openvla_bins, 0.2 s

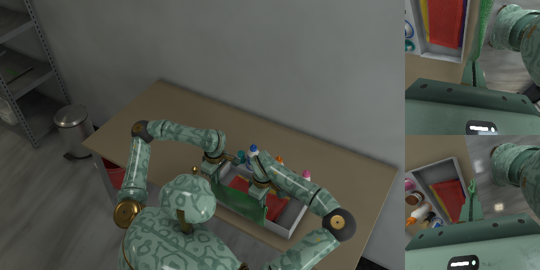R 210 242 1387, 8 71 70, -59 60 -54, 4. L 51 169 1481, 7 71 70, -60 59 -54, 4. Base. Camera 1379, -8 -71 -70

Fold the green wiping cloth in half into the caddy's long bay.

128 128 128 128 128 128 0 128 128 128 128 128 128 0 127 121 128
